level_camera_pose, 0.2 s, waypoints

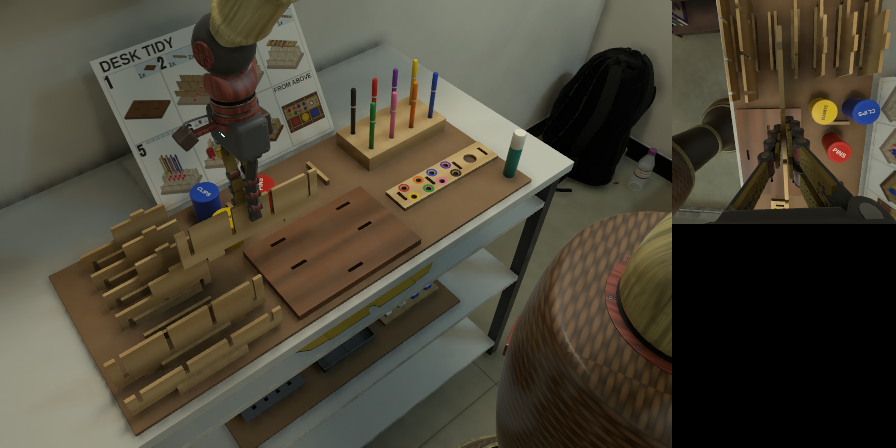R -142 673 655, 2 100 -9, -61 8 78, 5. Base. Camera 1604, -1 74 68, 100 1 0
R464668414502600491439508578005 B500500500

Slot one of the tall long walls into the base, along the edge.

R480670430503600491439509578000 B500501500
